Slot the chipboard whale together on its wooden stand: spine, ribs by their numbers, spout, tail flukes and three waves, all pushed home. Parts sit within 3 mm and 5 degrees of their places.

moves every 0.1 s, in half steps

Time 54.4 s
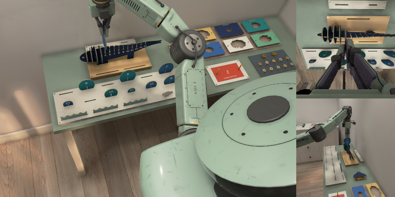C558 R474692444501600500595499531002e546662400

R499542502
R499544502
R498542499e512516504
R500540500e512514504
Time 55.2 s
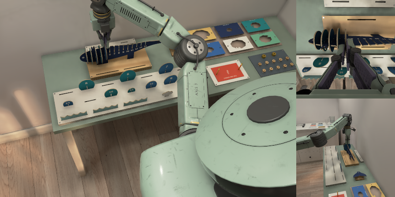C558 R474709444501600501595499531002e551670403

R500510500
hold
hold
R498500499500500500510
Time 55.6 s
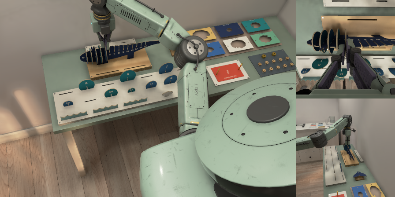C558 R474710444501600500595499531002e551670403

R498500499500500500506
hold
hold
R500490500500508500500
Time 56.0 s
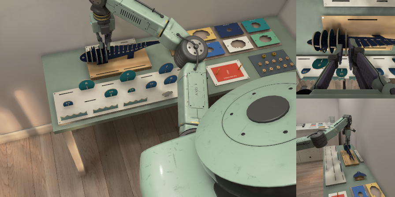C558 R474710444501600500595499531012e551670403

R500474500500524500500
R506472501500534500500
R519486503500536500500
R523502503500530500500e522494498
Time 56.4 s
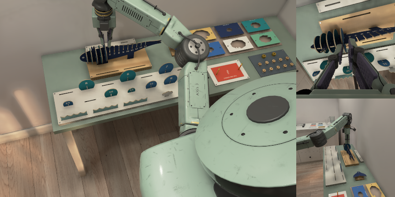C558 R476706445501600500600499507012e551668402

R512510502
R503514499
R498520499
R500520500
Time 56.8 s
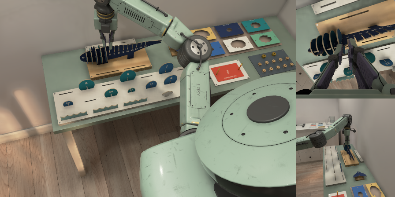C558 R477709445501600500600499504012e554669402

R499518502
R499512502
hold
hold
R500492500
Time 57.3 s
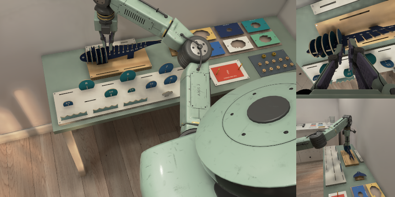C558 R477711445501600500600499504012e554670403

R501480498498504499500
R511470488500522500500
R524470477500542500500e530474491
R535484469500552500500
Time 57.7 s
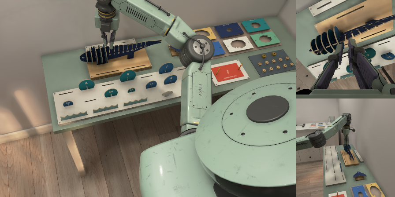C558 R478706443501600500600499493012e556667402

R540502465500556500500
R538516464500556500500
R538520464500558500500e554498488
R538522464500558500500e553494486
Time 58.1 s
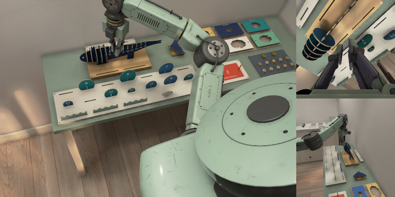C558 R487708434501600501586500449012e568666399

R538524464498558499500e551496485
R537528465497558501500e549500485
R534530466499560502500e547502484
R533534468500558500500e543502484
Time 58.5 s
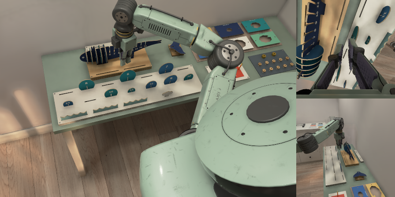C558 R495713428500600500560500420012e579666396

R528538474498552499500e536506488
R517542484497536501500e524508493
R506542494500516500500
R501526498500504500500
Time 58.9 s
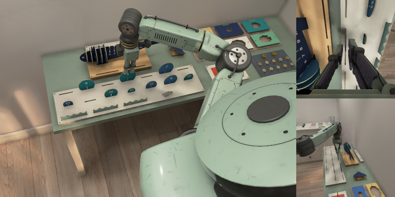C558 R499722423500600500532500405012e585667394

hold
R500500500
hold
R500500500500500500488
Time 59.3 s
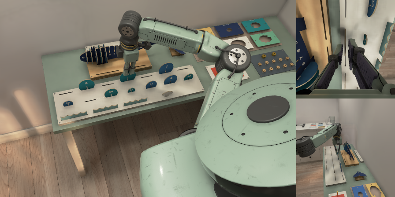C558 R499723423500600500532500405012e585668394

R500500500
hold
hold
hold
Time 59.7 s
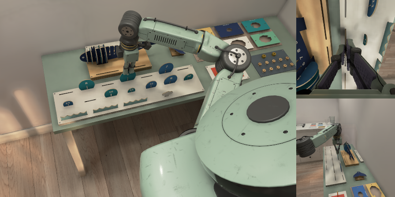C558 R499723423500600500532500405003e585668394

hold
hold
hold
R500498500
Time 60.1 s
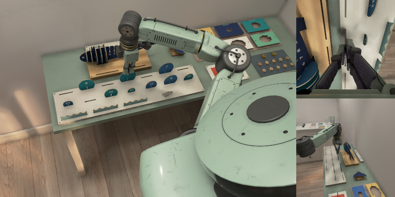C558 R499723423500600500532500405002e585668394

R500480500
R499462502500498500500
R494450506500484500500
R489448512500468500500
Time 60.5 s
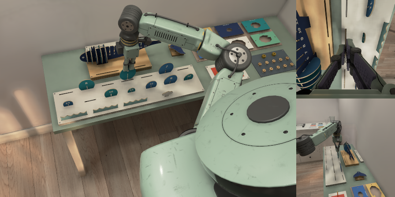C558 R499718423500600500534500406002e584666394

R483450518500456500500e471486507
R478456524501448498500e465490511
R474458527501444498500e459492512
R474460527500442500500e459494512
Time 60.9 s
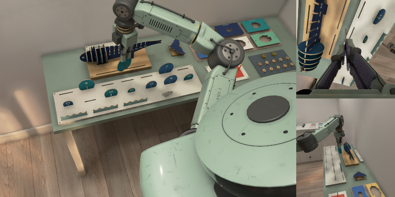C558 R495707427500600500563500422002e577664396

R476460528500442500500e459492509
R476460528500444500500e457492509
R473460529500442500500e455492508
R473462529500444500500e455494508
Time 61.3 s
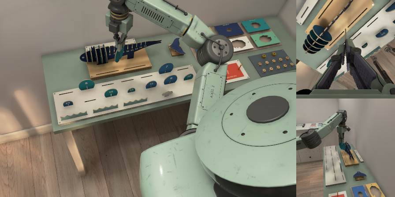C558 R489697434500600499592499461002e567662398

R475464530503444499500e453490507
R472466530503444499500e451490503
R470468531500442500500e444490502
R470474534500444500500e445492500
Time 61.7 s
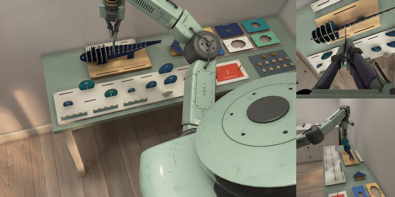C558 R483690441501600499600499502002e556660399

R475496530502450501500
R480516521502460501500
R489518512500476500500
hold
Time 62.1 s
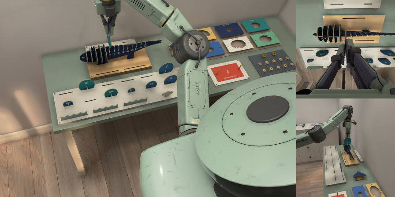C558 R478691446501600499595499531002e549662400

hold
hold
R499510502
R499522502
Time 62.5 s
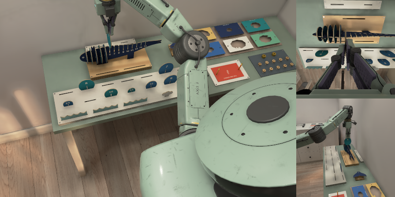C558 R478691446501600500595499532002e549662400

R502534501
R502540501
R500542500e513516505
R500544500
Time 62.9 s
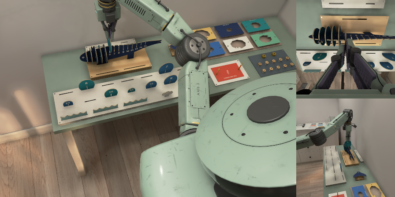C558 R479699446501600500595499532002e551666402

R500538500
R500536500
R499536502
R500538500
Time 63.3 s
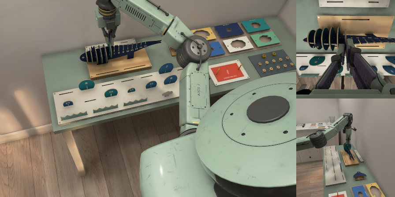C558 R479706446501600500595499532002e553670403

R500526500
hold
hold
hold
R500500500500500500510
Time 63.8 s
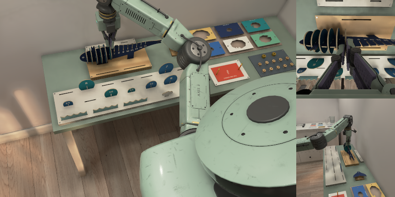C558 R479710446501600500595499532002e554672403

R500500500500500500506
hold
hold
R500490500500508500500
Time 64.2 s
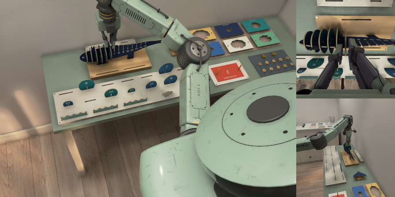C558 R479710446501600500595499532012e554672403

R500474500500524500500e496480495
R506472501500534500500e500480496
R518488501500538500500e516486495
R521504502500530500500e522498498
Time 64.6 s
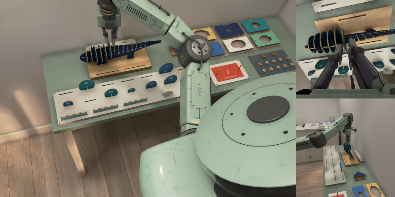C558 R480706446501600499599499510012e555669402

R512510502500516500500
R503514499500504500500
R500520500
R500520500
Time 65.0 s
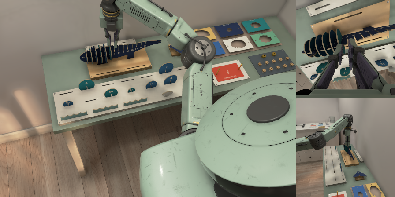C558 R482709446501600500600499503012e557670402

R500518500
hold
R502506501
hold
hold
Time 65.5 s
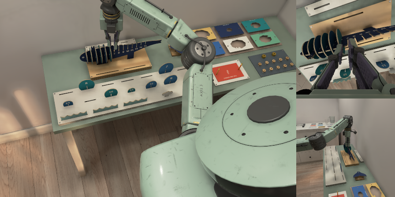C558 R482711446501600500600500503012e557671403

R499492502
R504476500501502498500
R528460495501520498500
R558456490500540500500e548472487
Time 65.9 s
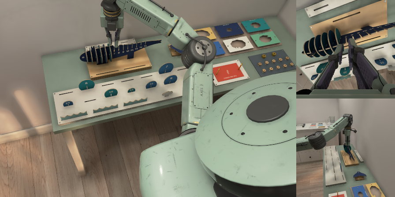C558 R483707446501600500600499501012e559669402

R584472488500552500500e576480482
R599494485500556500500e595492476
R602512484500558500500e599504472
R603518483499560502500e597506468
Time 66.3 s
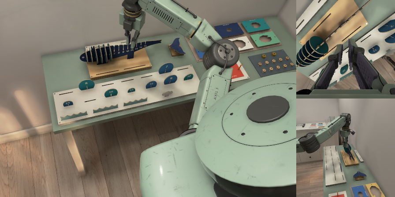C558 R501703443501600500593499463012e577667397

R603524483499560502500e591510465
R600528483498558499500e584512461
R599534485498558499500e580512457
R597538484500558500500e578514451
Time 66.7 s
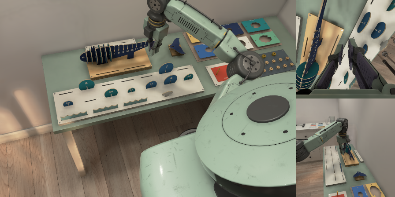C558 R526710439500600500563500423012e597669388

R587546486500556500500e571518452
R575552488498552499500e559522459
R545554492498534499500e536524476
R514548499500514500500e516522491
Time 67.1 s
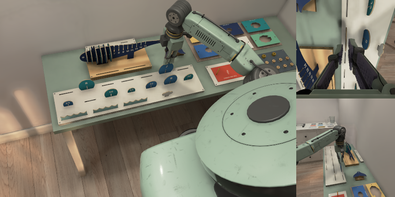C558 R541720437500600500533500406012e610674380

R500530500
R500510500
hold
hold
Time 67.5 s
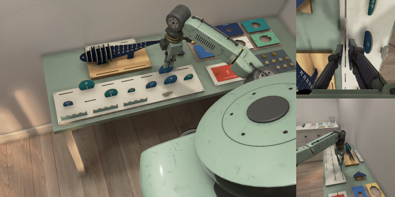C558 R541724437500600500531500405012e610676380

R500500500500500500488
hold
hold
hold
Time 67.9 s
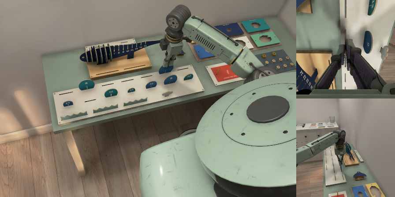C558 R541724437500600500531500405003e610676380

hold
hold
hold
hold
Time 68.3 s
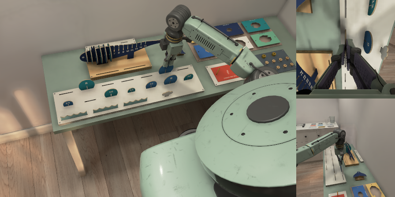C558 R541724437500600500531500405002e610676380

R500496500
R500480500
R497462501500498500500
R485444503500484500500
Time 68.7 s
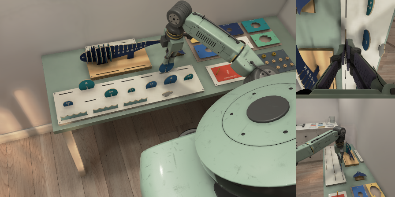C558 R541718437500600500533500406002e610674380

R469436506498468499500e466468520
R450438509498454499500e452468531
R434446512500446500500e444476536
R429452514500442500500e439482538
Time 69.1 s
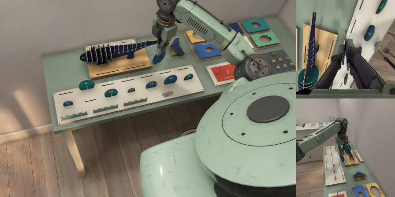C558 R531707439500600499560499420002e600668386

R427454513500442500500e435482536
R424454514500442500500e429482535
R427458513503444499500e429482530
R422458515502442501500e426486528
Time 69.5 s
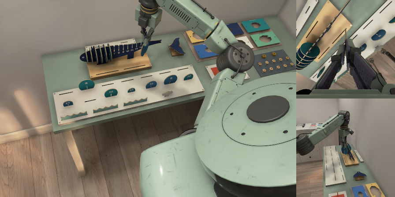C558 R513696442501600500590499457002e585664393

R420460514500442500500e420484525
R422464515500442500500e418484522
R419468515502442501500e415486518
R419478515502444501500e415490514
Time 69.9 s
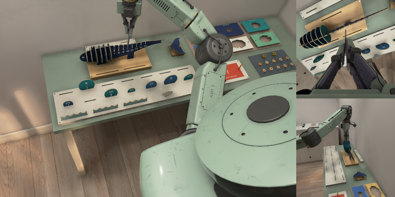C558 R496688445501600499600499499002e567661398

R417490514500444500500e416494509
R437514511503452499500
R459532508502464501500
R481526506502480501500
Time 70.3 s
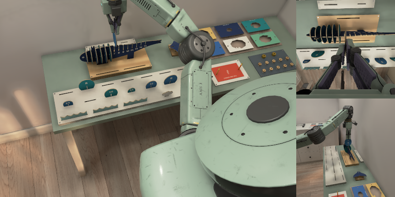C558 R484691447501600500596499529002e553662400

R495510502
hold
R500500500
R500502500
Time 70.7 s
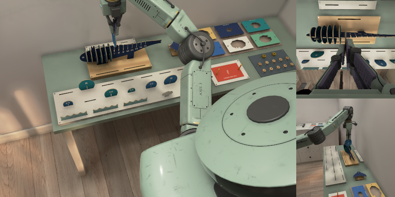C558 R483692447501600501595499531002e553663400

R500510500
R500520500
R499532502
R499538502
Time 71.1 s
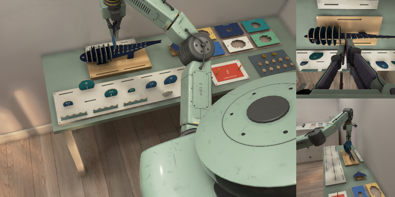C558 R483697448501600501595499531002e554665401

R500542500e512506502
R500542500e514496499
R502536501e512500499
R500532500e508510502
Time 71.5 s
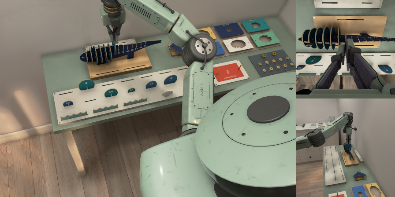C558 R483705448501600501595499531002e557666401

R502534501e510514503
R500538500
R500526500
hold
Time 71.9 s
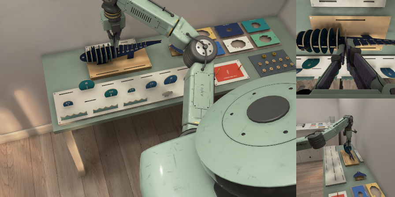C558 R483710448501600501595499531002e558668402

hold
hold
R500502500498500499510
R500502500498500499506
hold
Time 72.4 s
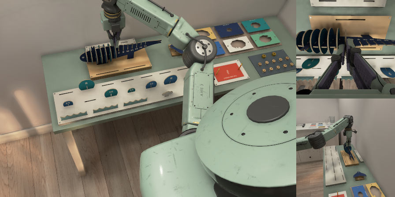C558 R483710448502600500595498531002e558669402

hold
hold
hold
hold
hold
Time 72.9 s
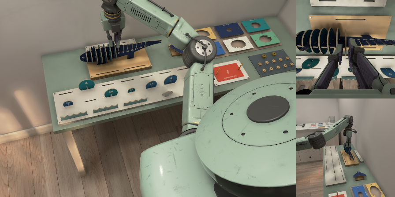C558 R483710447502600500595498531012e558669402

R500490500500508500500
R500474500500524500500
R506472501502534501500
R519486503502538501500
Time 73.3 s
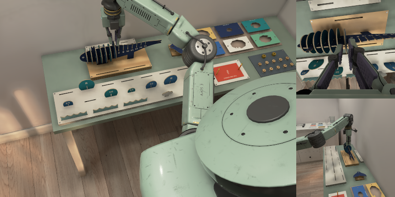C558 R483707447501600500598499520012e558667401

R523502503500530500500e521494495
R512510502
R502516501
R498524499
